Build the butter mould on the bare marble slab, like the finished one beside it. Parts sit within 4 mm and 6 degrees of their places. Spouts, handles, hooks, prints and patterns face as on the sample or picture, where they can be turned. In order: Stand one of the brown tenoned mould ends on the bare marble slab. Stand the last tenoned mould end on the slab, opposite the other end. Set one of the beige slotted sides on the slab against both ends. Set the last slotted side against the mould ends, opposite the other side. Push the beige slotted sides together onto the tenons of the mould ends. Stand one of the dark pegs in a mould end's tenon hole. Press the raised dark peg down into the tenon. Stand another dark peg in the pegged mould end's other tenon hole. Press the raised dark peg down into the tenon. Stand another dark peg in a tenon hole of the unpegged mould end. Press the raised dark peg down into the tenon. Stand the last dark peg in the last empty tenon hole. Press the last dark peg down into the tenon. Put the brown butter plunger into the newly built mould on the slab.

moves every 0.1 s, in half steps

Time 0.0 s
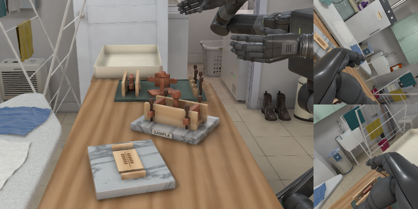C521 R536543634427543447439495579096t515488623i521606624m504606625r487607622l472604602e581567704 L567548514439494579579486559096t515512623i521394624m504394625r487393622l472396602e645622491

R502498500 L502498500
R500506498e487524487 L500506500e507504493
R498522498e471562465 L498522498e516514477
R496540498500500498500e469576467 L496540498e523528468
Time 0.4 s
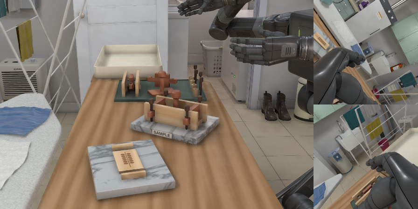C521 R536546634427543447439495579096t515488623i521606624m504606625r487607622l472604602e579572702 L567551514439494579579486560096t515512623i521394624m504394625r487393622l472396602e647623489

R496546498e479558486 L498548498e521534464
R500538500e490532503 L502538500e517528463
R506520503500500502500e497514508 L506520501e517514467
R508504503500500502500e499502506 L508502503e514498477
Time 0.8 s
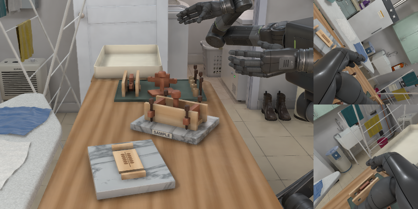C521 R536553634427543447439495579096t515488623i521606624m504606625r487607622l472604602e576581701 L567558514439494579579486559096t515512623i521394624m504394625r487393622l472396602e651628482

Le509494489
hold
R502500500
hold
hold
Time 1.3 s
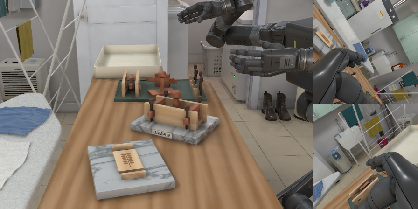C521 R536552634427543447439495579096t515488623i521606624m504606625r487607622l472604602e576581701 L567558514439494579579486559096t515512623i521394624m504394625r487393622l472396602e652627481

B502504500
B506512499
B512522498
B516532498
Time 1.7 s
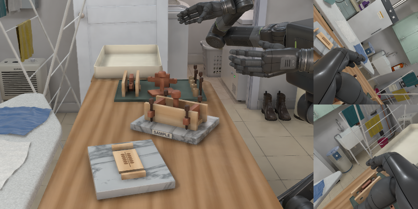C521 R535552629427542447439495579096t515488623i521606624m504606625r487607622l472604602e575580696 L566557508440494580579487559096t515512623i521394624m504394625r487393622l472396602e651627476

B520540498
B524547497
B528552496
B529556496
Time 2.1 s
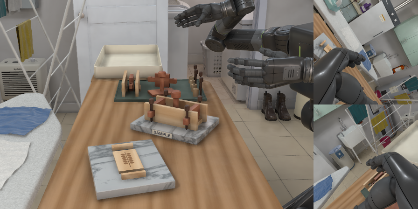C521 R531552606426543448440495580096t515488623i521606624m504606625r487607622l472604602e572580675 L560557486440494580580486558096t515512623i521394624m504394625r487393622l472396602e646627454

B531560496
B531560496
B531560496
B530558497
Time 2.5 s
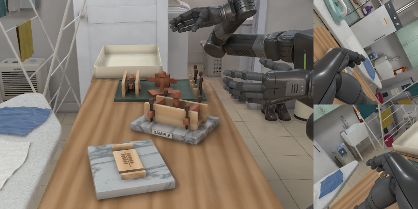C521 R525552579426543449441495581096t515488623i521606624m504606625r487607622l472604602e568581648 L553558458441494581581486557096t515512623i521394624m504394625r487393622l472396602e638627426

B528555497
R502498502 B525550497
B522543497
B518535498
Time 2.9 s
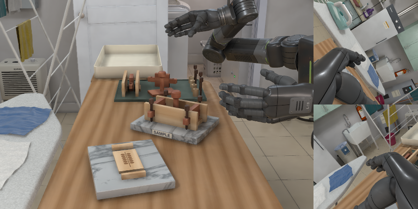C521 R521552556425543449442494581096t515488623i521606624m504606625r487607622l472604602e563581624 L548558435442493581581486557096t515512623i521394624m504394625r487393622l472396602e632627402

B514527498
B510519498
B505509499
hold
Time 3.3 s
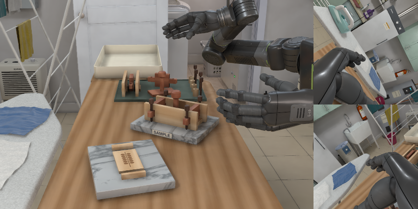C521 R519552549425543450442495581096t515488623i521606624m504606625r487607622l472604602e562581615 L546558428442493582581486556096t515512623i521394624m504394625r487393622l472396602e629627392

hold
hold
hold
hold
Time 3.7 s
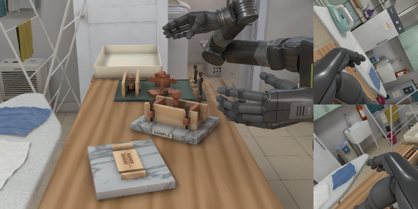C521 R519552551425543449442495581096t515488623i521606624m504606625r487607622l472604602e562581615 L546558429442494581581486556096t515512623i521394624m504394625r487393622l472396602e630627393

hold
hold
hold
E496499
E477492
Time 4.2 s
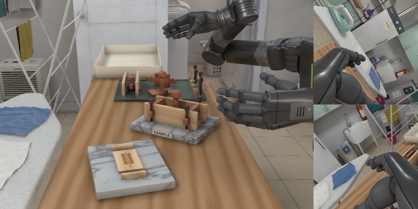C521 R519552550425543449442495581096t515488623i521606624m504606625r487607622l472604602e562581615 L546558429442494581581486556096t515512623i521394624m504394625r487393622l472396602e630627393

E449484
E427477
E426476
E447483
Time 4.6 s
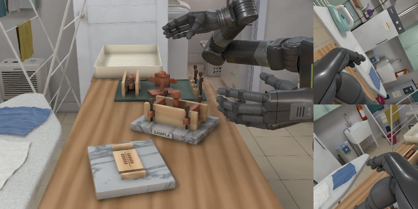C521 R519552550425543449442495581096t515488623i521606624m504606625r487607622l472604602e562581615 L546558429442494581581486556096t515512623i521394624m504394625r487393622l472396602e630627393

hold
hold
hold
hold
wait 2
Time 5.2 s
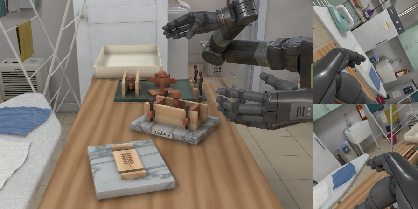C521 R519552550425543449442495581096t515488623i521606624m504606625r487607622l472604602e562581615 L546558429442494581581486556096t515512623i521394624m504394625r487393622l472396602e630627393

hold
Lt514491502i501494498m500497500
Lt545465498i502482491m500486497r499494498l499499499
Lt559434481i504473484m500477494r498484493l497496498
Lt542414461i505470477m500466485r496469483l493489492
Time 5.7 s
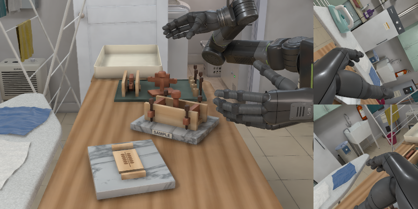C521 R519552550425543449442495581096t515488623i521606624m504606625r487607622l472604602e562581615 L546558429442494581581486556087t559481621i523379617m504380623r487386619l471396602e630627393

Lt502418453i503480483m500472484r497475485l489481483
Lt480446468i502489489m500479484r497481484l492487488
Lm501489490r498491490l495493493
Ll498497496
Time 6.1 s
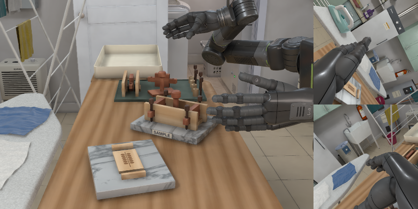C521 R519552550425543449442495581096t515488623i521606624m504606625r487607622l472604602e562581615 L546558429442494581581486556030t561399575i526360601m504349604r483358600l462380589e630627393

Lt494497499i500497496r500497497
Ri499500500m500495500r500499500 Lm500499499l499498497
Ri497500500m500471496r500482501l500495503
Ri495500500m501447477r501452490l503467506
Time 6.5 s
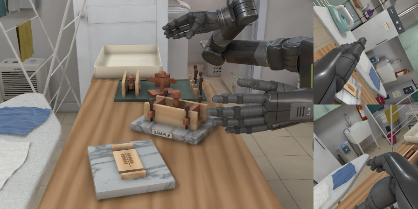C521 R519552550425543449442495581096t515488623i520606624m504597625r487602622l472603603e562581615 L546558429442494581581486556028t555396574i526359600m505347602r483355597l460378586e630627393

Ri495500500m502447460r502438461l507440489
Rm502469455r502456449l507443460
Rm501489471r501482461l502470455
Rm500499489r501498481l500495471
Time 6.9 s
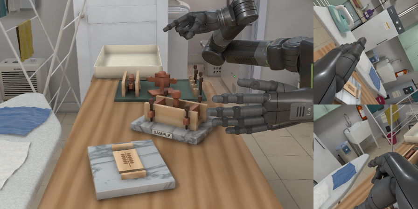C521 R519552550425543449442495581072t515488623i515605624m506544578r489540574l478538572e562581615 L546558429442494581581486556028t555396574i526359601m505347602r483355597l460377585e630627393

Rm500499497l501501489
Rr500500495l501500495
Rl501500497
hold
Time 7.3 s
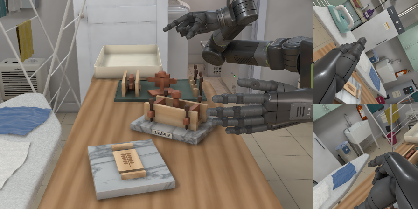C521 R519552550425543449442495581072t515488623i515605624m506543575r490540566l479539560e562581615 L546558429442494581581486556028t555396574i526359601m505347602r483355597l460377585e630627393

hold
hold
R491498519501504496500t500504501i500491502e517486516
R481496539503508489500t500509502i500490502e531476534
R471494563505512484500t500511501i500491501e547464546
